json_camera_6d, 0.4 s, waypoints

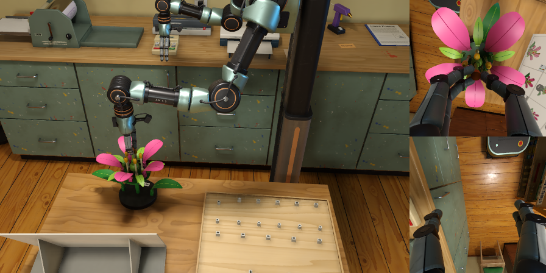R -185 -414 1913, 0 78 62, -6 62 -78, 126, tips 0 -75 146, 12 74 147, -12 74 147. L -252 40 1348, 2 77 63, 11 63 -77, 9, tips 0 13 145, 12 -14 147, -12 -12 146. Base. Camera 1111, 0 -78 -62
{"right": {"position": [-0.185, -0.414, 1.913], "rotation": [0.998, 0.039, -0.048, -0.062, 0.621, -0.782], "gripper": 0.126, "thumb": [0.000, -0.075, 0.146], "index": [0.012, 0.074, 0.147], "middle": [-0.012, 0.074, 0.147]}, "left": {"position": [-0.252, 0.040, 1.348], "rotation": [0.994, -0.084, 0.070, 0.107, 0.627, -0.771], "gripper": 0.009, "thumb": [0.000, 0.013, 0.145], "index": [0.012, -0.014, 0.147], "middle": [-0.012, -0.012, 0.146]}, "base": [0.000, 0.000, 0.000]}

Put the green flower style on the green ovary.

{"right": {"position": [-0.186, -0.414, 1.913], "rotation": [0.998, 0.040, -0.047, -0.062, 0.621, -0.781], "gripper": 0.126, "thumb": [0.000, -0.075, 0.146], "index": [0.012, 0.074, 0.147], "middle": [-0.012, 0.074, 0.147]}, "left": {"position": [-0.252, 0.041, 1.349], "rotation": [0.994, -0.084, 0.070, 0.107, 0.627, -0.771], "gripper": 0.012, "thumb": [0.000, 0.015, 0.145], "index": [0.012, -0.016, 0.147], "middle": [-0.012, -0.015, 0.146]}, "base": [0.000, 0.000, -0.001]}
